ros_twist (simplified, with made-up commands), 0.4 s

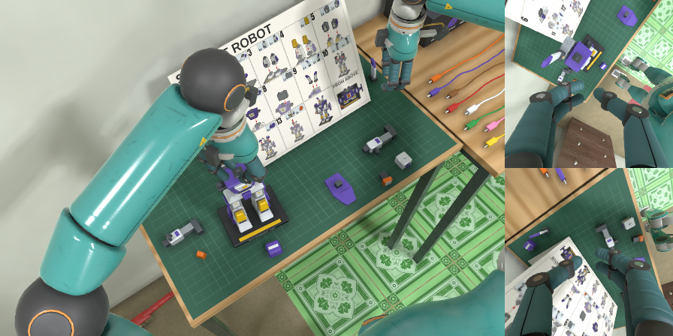R 537 -343 173, 2 3 -100, -90 45 -1, 19, tips 0 -18 146, 12 17 147, -12 17 147. L 460 55 304, 6 2 -100, -87 -49 -7, 13, tips 0 15 146, 12 -15 147, -12 -14 147. Base. Camera 142 137 898, 46 -16 -88, -52 -84 -12

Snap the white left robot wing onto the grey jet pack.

right_twist: {linear: {x: 0.072, y: -0.106, z: -0.050}, angular: {x: 0.07, y: 0.03, z: -1.58}}
right_gripper: {position: 0.018}
right_thumb: {thumb_x: 0.000, thumb_y: 0.000, thumb_z: 0.000}
right_index: {index_x: 0.000, index_y: 0.000, index_z: 0.000}
right_middle: {middle_x: 0.000, middle_y: 0.000, middle_z: 0.000}
left_twist: {linear: {x: 0.000, y: 0.000, z: 0.000}, angular: {x: 0.00, y: 0.00, z: 0.00}}
left_gripper: {position: 0.013}
left_thumb: {thumb_x: 0.000, thumb_y: 0.000, thumb_z: 0.000}
left_index: {index_x: 0.000, index_y: 0.000, index_z: 0.000}
left_middle: {middle_x: 0.000, middle_y: 0.000, middle_z: 0.000}
cmd_vel: {linear: {x: 0.000, y: 0.000}, angular: {z: 0.000}}
